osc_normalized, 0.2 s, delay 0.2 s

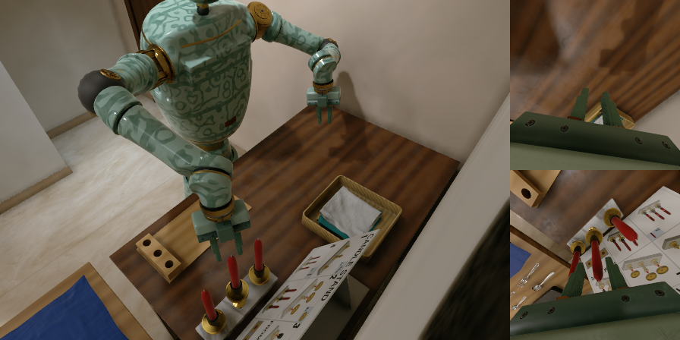R 596 -431 257, 20 -9 -98, 49 87 2, 38. L 438 206 179, 19 1 -98, 87 46 18, 24. Base. Camera 897 -651 897, -48 50 -72, 74 67 -2

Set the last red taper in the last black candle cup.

[-0.198, 0.036, 0.032, -0.005, -0.009, 0.002, 0.07, 0.000, 0.000, 0.000, 0.000, 0.000, 0.000, 0.56, 0.000, 0.000, 0.000]
